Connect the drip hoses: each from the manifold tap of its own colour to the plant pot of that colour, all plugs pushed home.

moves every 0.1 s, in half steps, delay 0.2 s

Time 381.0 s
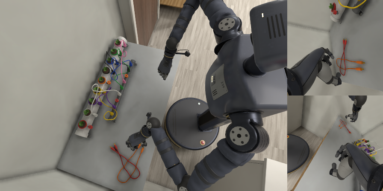C571 R526741369500600500463500407011t518528606i518566608m506543574r490540566l479539560e570657452 L477744252507585447599499513040t515490616i515415617m506456574r490460566l479461560e538696211

L457508480520470505500t500501500
L457508480520470507500t501500500
L455508480520470509500
L455510480518470509500
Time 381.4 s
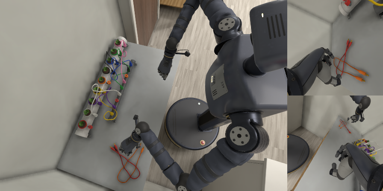C571 R526741369500600500463500407011t518528606i518566608m506543574r490540566l479539560e570657452 L467746249514592463594500535041t515492617i515415618m506456574r490460566l479461560e537697214

L457512480518470511500
L457512482518470511500
L459514482516470511500
L457514480515470513500
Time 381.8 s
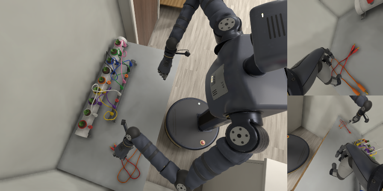C571 R526741369500600500463500407011t518528606i518566608m506543574r490540566l479539560e570657452 L458749245514597480583499555041t515491617i515415618m506456574r490460566l479461560e535698217

L457516482515470515500e489502516
L459518482515468515500
L461522483515470515500
L465524483511476514500
